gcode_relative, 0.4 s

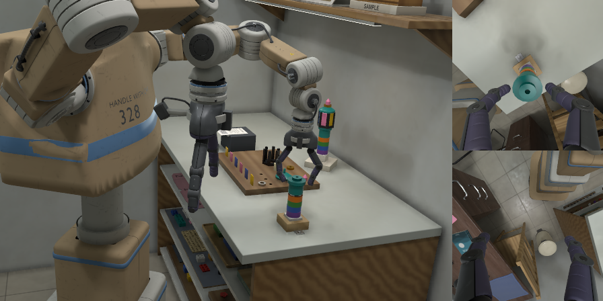R 313 -265 354, 0 0 -100, 0 100 0, 126, tips 0 -74 146, 0 74 147. L 448 316 148, 0 0 -100, 100 -5 0, 60, tips 0 39 146, 0 -38 147. Base. Camera 489 -1042 701, -17 93 -34, 98 20 5

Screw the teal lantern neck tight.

T2 G91 G1 X-0.1 Y-0.1 Z-0.5 A-0.2 B-0.5 C43.5 S60.3
